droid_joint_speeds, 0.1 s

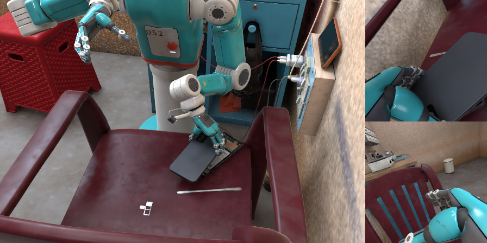R joints 113 30 -65 122 -143 91 -33, 445 7 825, 57 74 -36, 78 -62 -3, 63, tips 10 -8 81, 14 69 82, 3 70 83, -8 70 80, -19 69 68. L joints 9 15 -27 128 -33 -107 88, 309 161 470, 15 -2 -99, -38 -92 -4, 63, tips 11 14 78, 14 -73 80, 3 -73 81, -8 -72 79, -18 -67 68. Torso joints 18. Camera 904 251 1110, -72 -18 -68, -23 97 -1

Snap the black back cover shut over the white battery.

[0.00, 0.00, 0.00, -0.01, 0.00, -0.01, 0.00, 0.00, 0.000, 0.000, 0.000, 0.000, 0.000, 0.000, 0.000, 0.000, 0.000, 0.000, 0.000, 0.000, 0.000, 0.000, 0.000, -0.87, 0.62, 0.43, 0.37, 0.45, 0.75, 0.08, 0.03, 0.000, 0.000, 0.000, 0.000, 0.000, 0.000, 0.000, 0.000, 0.000, 0.000, 0.000, 0.000, 0.000, 0.000, 0.000, 0.000]
